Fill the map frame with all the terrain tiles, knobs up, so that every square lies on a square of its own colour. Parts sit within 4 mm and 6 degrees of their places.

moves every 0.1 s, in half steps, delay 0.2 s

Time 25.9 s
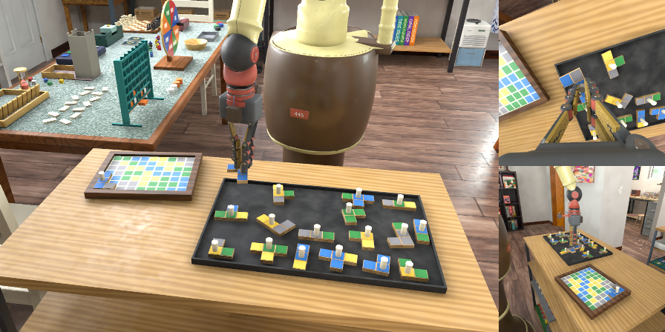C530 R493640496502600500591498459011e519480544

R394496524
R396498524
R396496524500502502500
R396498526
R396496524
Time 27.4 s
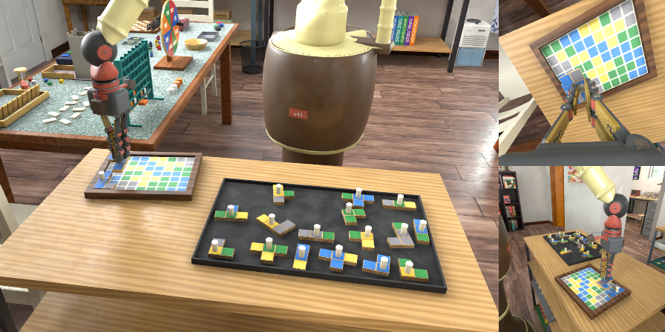C530 R414644512502600500590499457011e478504558

Re485512491
hold
hold
hold
hold
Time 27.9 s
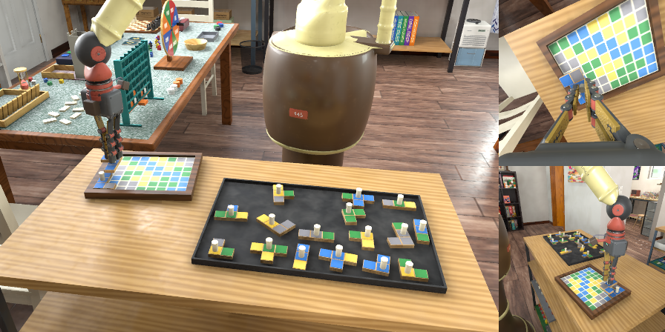C530 R412644513501600500590500456011e477505558

hold
R504494500
R506494498
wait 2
R504496502
hold
R504500502
R504516502
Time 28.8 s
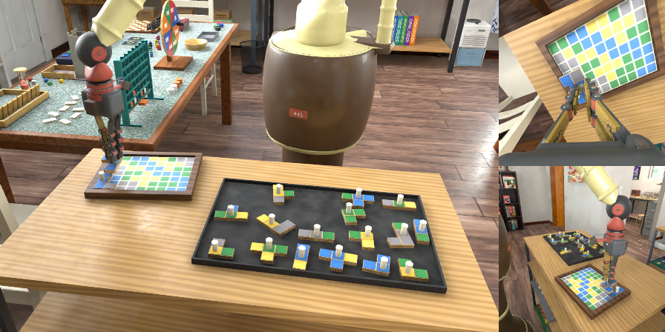C530 R412644513501600500590500456011e477504558

R502532502
R502534500500500500500
R502526500
R502518498
R500510498
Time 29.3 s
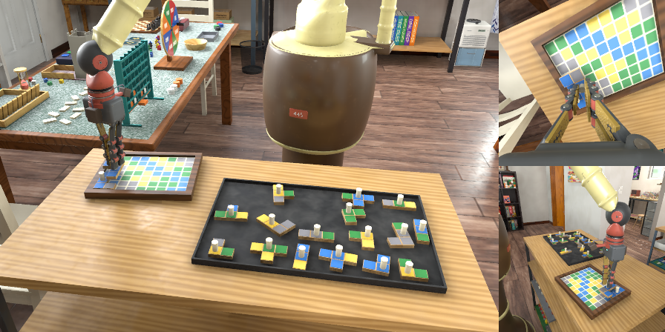C530 R412651513501600501590499456011e476510557

R500504500
R502502502
hold
hold
hold
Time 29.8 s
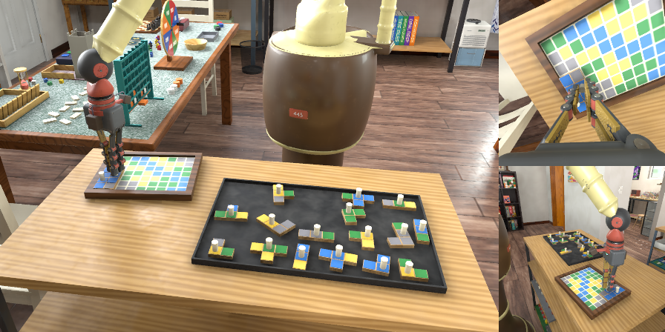C530 R412654512501600500590499456011e475512556

R504498500500500500513
hold
hold
hold
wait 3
R502494502
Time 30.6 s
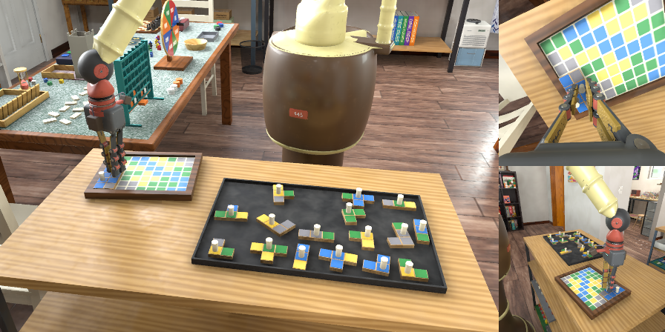C530 R412654512501600500590499456024e475512556

hold
R502488502
R504478500
R508464499
R516454497500498500504
